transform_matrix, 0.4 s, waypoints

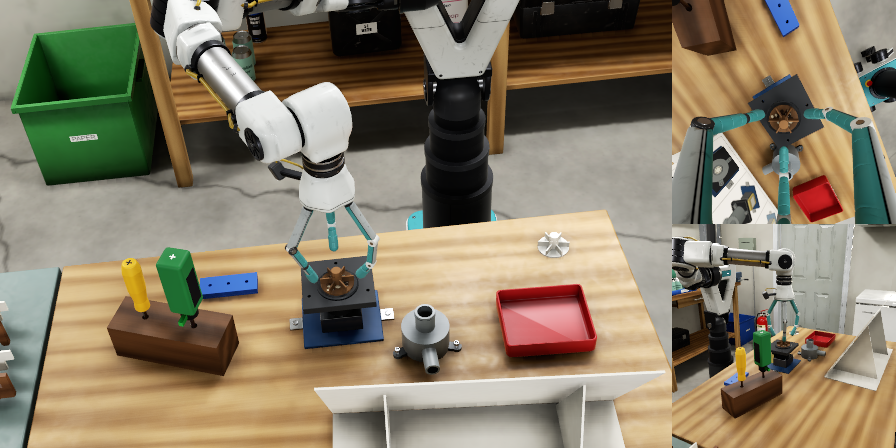R 595 -271 133, -1 0 -100, -53 85 0, 69, tips 0 -40 200, 36 21 200, -36 21 199. Camera 1637 -219 1198, -73 -3 -68, 4 100 -8
matrix: -0.850 -0.526 -0.006 0.595 -0.526 0.850 -0.002 -0.271 0.006 0.002 -1.000 0.133; gripper: 0.069; thumb: 0.000 -0.040 0.200; index: 0.036 0.021 0.200; middle: -0.036 0.021 0.199

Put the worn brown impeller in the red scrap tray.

matrix: -0.847 -0.531 0.005 0.596 -0.531 0.847 0.001 -0.271 -0.005 -0.002 -1.000 0.121; gripper: 0.055; thumb: 0.000 -0.032 0.200; index: 0.029 0.016 0.200; middle: -0.030 0.017 0.199
